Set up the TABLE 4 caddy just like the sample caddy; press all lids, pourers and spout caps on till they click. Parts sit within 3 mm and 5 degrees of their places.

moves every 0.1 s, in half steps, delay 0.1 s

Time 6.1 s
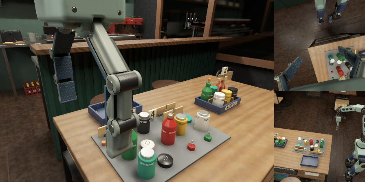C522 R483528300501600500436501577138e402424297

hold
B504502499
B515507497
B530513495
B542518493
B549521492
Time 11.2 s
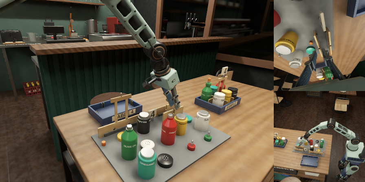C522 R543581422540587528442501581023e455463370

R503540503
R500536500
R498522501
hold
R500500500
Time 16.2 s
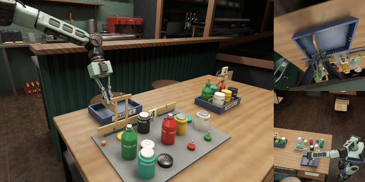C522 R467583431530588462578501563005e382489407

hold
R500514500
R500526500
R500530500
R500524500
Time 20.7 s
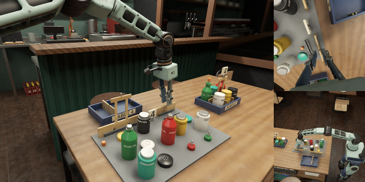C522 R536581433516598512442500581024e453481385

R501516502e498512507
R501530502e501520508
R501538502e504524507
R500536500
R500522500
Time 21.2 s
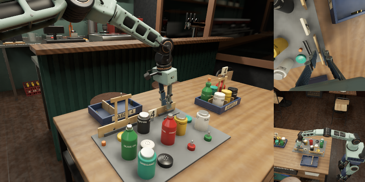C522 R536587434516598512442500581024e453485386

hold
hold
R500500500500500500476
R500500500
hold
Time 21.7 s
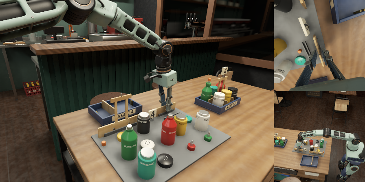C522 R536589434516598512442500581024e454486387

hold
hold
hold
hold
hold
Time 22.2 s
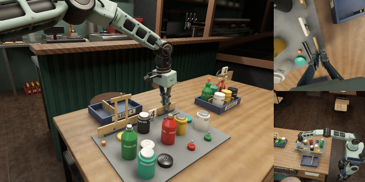C522 R536589434516598512442500581005e454486387

hold
hold
hold
hold
R498482501
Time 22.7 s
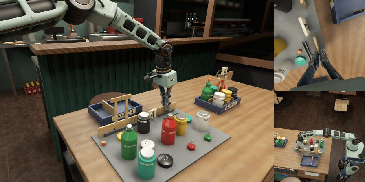C522 R536589434516598512442500581005e454486387

R494464500500496500500
R480456503500482500500
R466460505500472500500
R460466505500466500500
R458472506498464501500
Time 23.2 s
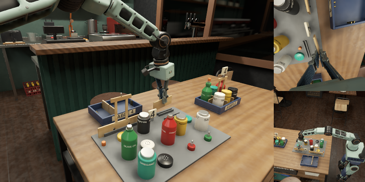C522 R531580435515598514431500572005e451478385

R456478506499462503500
R456484506499462503500
R459486503500462500500
R458486506500462500500
R456488506501462502500
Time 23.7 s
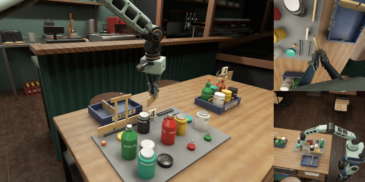C522 R519575436509598518410501543005e447467381

R456490506501462502500
R459494503498464501500
R457496504498464501500
R456498506501462502500e492486496
R458498506500462500500e492488496
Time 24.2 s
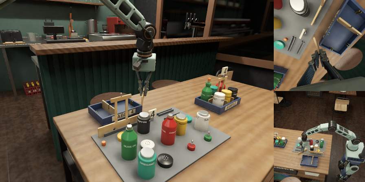C522 R507573437502598520400500509005e445461378

R456500506500462500500e494488494
R458502506500464500500
R458502506501464502500
R457504504499462503500
R457506504498462501500
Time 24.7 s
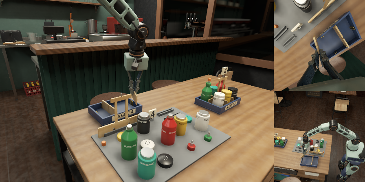C522 R496573439495598519404500473005e443458376

R455510504500462500500
R456514506500464500500
R460520505500466500500
R468522504501472502500
R479520501501480502500
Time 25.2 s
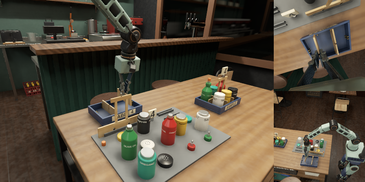C522 R485577440490598516417500445005e443457376

R490510501500490500500
hold
hold
hold
R500508500
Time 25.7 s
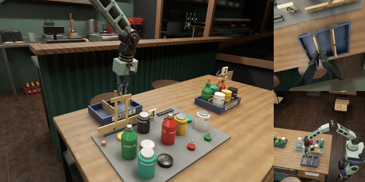C522 R482579441488598515422500437005e443458377

R498514501
R500518500
R500516500
hold
hold
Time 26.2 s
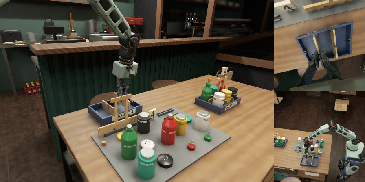C522 R482583441488598515422500437005e444460378

R500500500
hold
R500502500
R500512500
R500526500
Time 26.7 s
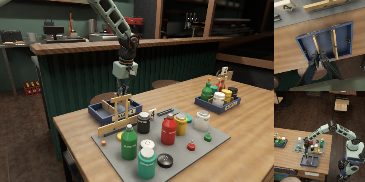C522 R482583441488598515422500437005e444460378

R500530500
R500526500
R500514500
R500506500500498500514
hold
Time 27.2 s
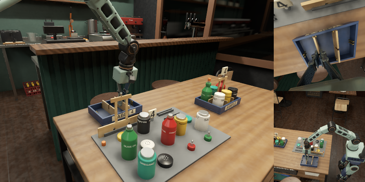C522 R482589441488598515422500437005e446463379

hold
hold
hold
hold
R500478500
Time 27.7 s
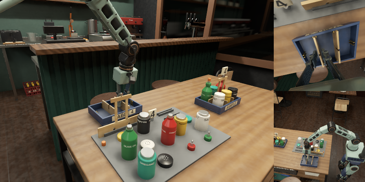C522 R482589441488598515423500437020e446464379

R500456500500502500500
R509440497500510500500
R519438494501518502540e482470485
R533446491503526501540
R539462489503532501540
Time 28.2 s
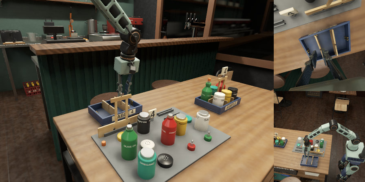C522 R485576440489598517417500444026e443458376

R542478488503536501532
R542490488503538501500
R542494488503538501500
R542496488503536501500
R542498488503534501500
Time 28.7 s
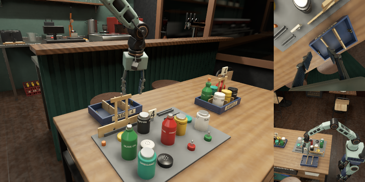C522 R496571436495597522403500476064e444455373

R544498487504536501500
R542498488504536499500
R542498488504538499500
R541500491504536499500
R542500488502536499500
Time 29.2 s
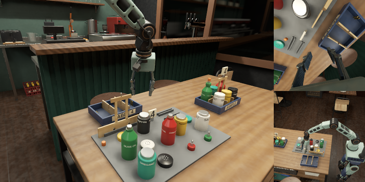C522 R508571433503596527401500510064e445456372

R542498488502536499500
R542498488504536499500
R542498486504536499500
R542498486503536497500
R542498488503538497500
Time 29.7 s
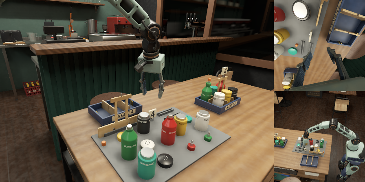C522 R519570430512596527410500543064e446457373

R542498488501536497500
R542498488501536497500e494516521
R542498488503536497500e492516522
R542498488503536497500e496516520
R542500486501536497500
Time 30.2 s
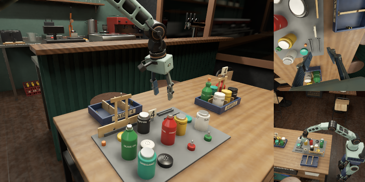C522 R531570426523595523430500571064e445460377

R542500486501538497500
R542500488501538496500
R542498488501536496500
R542498486501536496500
R542502486501536496500
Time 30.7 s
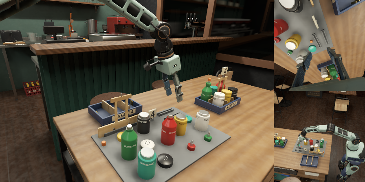C522 R542570423532594515458500591064e445467383

R544506485501536496500
R542514488501536496500
R540524487501534496500
R536548488501530496500
R530570490501526496500
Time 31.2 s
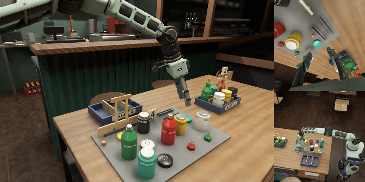C522 R553574419538593503490500600064e448479388

R519570494501516497500
R508552497
R499524498
hold
hold
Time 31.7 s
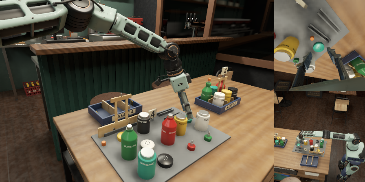C522 R557587418539592500500500600064e452491389

hold
hold
hold
R499500503
hold
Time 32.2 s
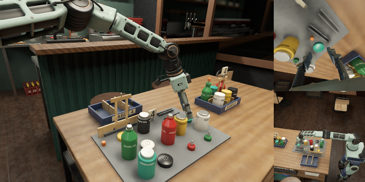C522 R557587418539592500500500600064e452491389

hold
hold
R502512499
R502524499
R502528499
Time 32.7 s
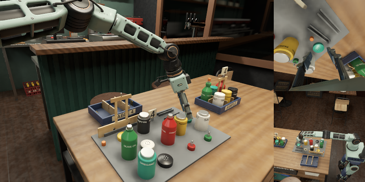C522 R557589418539592500500500600064e452491389

R500524500
hold
hold
R500500500
R500502500500502500472
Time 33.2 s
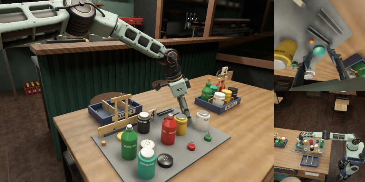C522 R557592418539592500500500600064e453494390

hold
hold
hold
hold
hold
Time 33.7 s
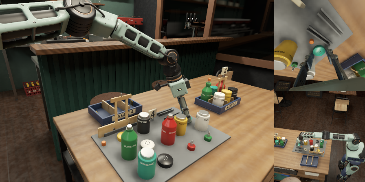C522 R557593418539592500501500600049e453495390

hold
hold
R496478495500498500500
R492454488500496500500
R483428474500492500500e473430496
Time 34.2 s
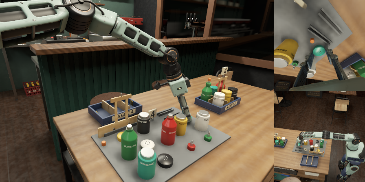C522 R556591418539592500500500600048e453493390

R474412460498490501500
R466408450498488501500
R459418440499484503500
R453436427499480503500
R447450416499478503500
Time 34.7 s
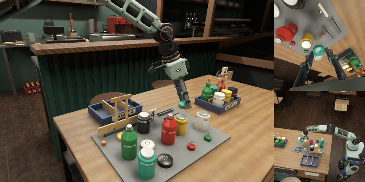C522 R548567405540592505487500599048e444468384

R444460413499478503500
R441464412499478503500
R440478408498476501500
R439492406498474501500
R439504406499476503500
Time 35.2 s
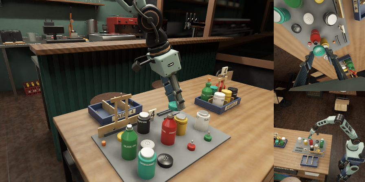C522 R532559380538592513466501594048e437442363

R439510406501476502500e494462411
R440520408501476502500e499472414
R441530412499476503500
R444538415499476503500
R448538420501478502500
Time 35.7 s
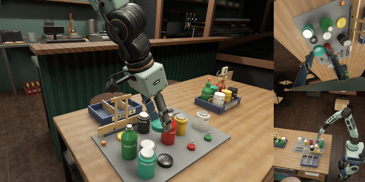C522 R515564355533592521446500584048e436432338

R460536437500482500500
R473532458500488500500
R487520479498494501500
hold
hold
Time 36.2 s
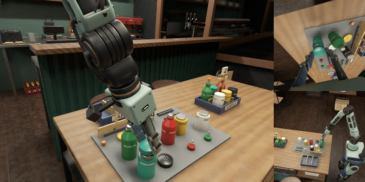C522 R508571343531592525436500577048e440432323

hold
hold
hold
R500512500
R499524498502500499500
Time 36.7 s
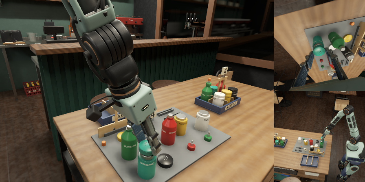C522 R508572343530592525436501577048e440432323

R501526497
R499522498
R500520500
R500524500
R500524500
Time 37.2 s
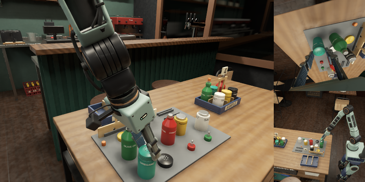C522 R508576343532591526436501577048e445435318

R500522500
R500510500
R500496500
R500480500
R500464500
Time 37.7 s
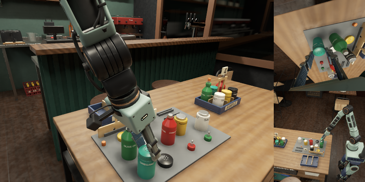C522 R508576343531592526436500577048e444435318

R500464500
R500470500
R502482499
hold
hold
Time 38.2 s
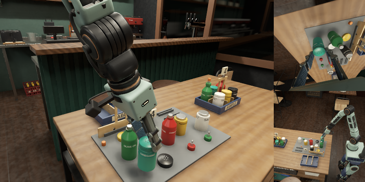C522 R508568343531592525436500577048e437431323

hold
R498496501
R496480506
R494460515
R489434525
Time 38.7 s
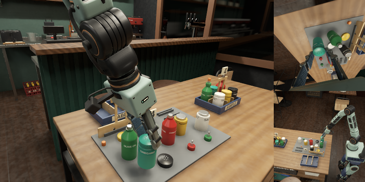C522 R507566344531592525436500577048e436430324

R487414536
R482408542
R482412548
R477430563
R471450577
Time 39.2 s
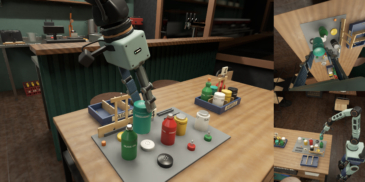C522 R503543355531592525436501577048e416424326

R465460590
R464464594
R463466592
R461468593
R460474595
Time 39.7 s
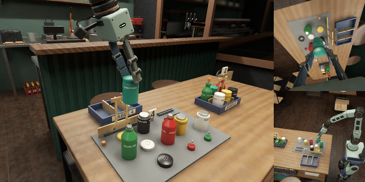C522 R493533379531592525436501577048e407422326

R461484597
R463494597
R461504597
R463526590
R466546583502498499500
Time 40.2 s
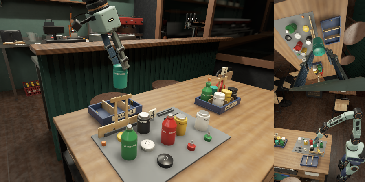C522 R483531406531592525436500577048e408423332

R468558580
R467562578
R467564578
R469564578
R472564573
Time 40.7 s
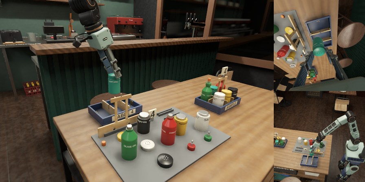C522 R474548428531592525436500577048e416428349

R473564566
R480554549
R489538529
R495518510
hold
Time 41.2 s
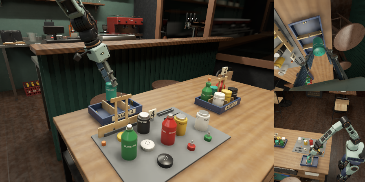C522 R468562442531592526436500577048e417437367

hold
hold
R500502500
R500518500
R500534500
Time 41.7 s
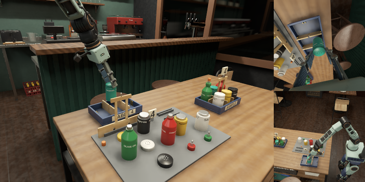C522 R468563442531592526436500577048e417438368

R502546499
R502548499
R501538497
R499526498
R499512498
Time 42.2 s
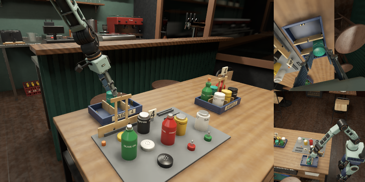C522 R469574442531592526436500576048e418443375

R500504500500500500510
hold
hold
hold
hold
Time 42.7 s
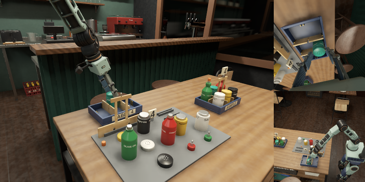C522 R469576442531592526436500576058e418444376

hold
R500482500
R501460497500500500467
R505442484497502503500
R512434466494502506500
